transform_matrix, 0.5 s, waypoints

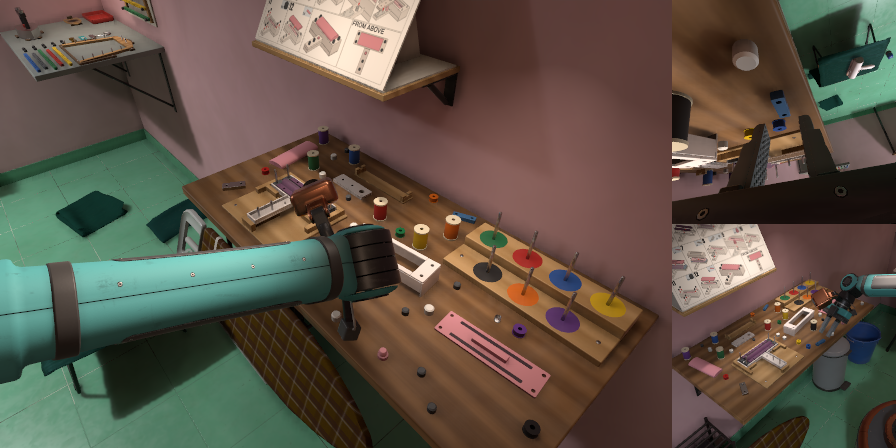R 518 82 48, 14 66 -74, -98 21 0, 30. Camera 214 -334 588, 51 59 -63, 74 -67 -3
matrix: -0.158 -0.978 0.137 0.518 -0.725 0.209 0.657 0.082 -0.671 0.005 -0.742 0.048; gripper: 0.030

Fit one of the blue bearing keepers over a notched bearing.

matrix: -0.158 -0.978 0.136 0.524 -0.725 0.209 0.656 0.104 -0.670 0.005 -0.743 0.022
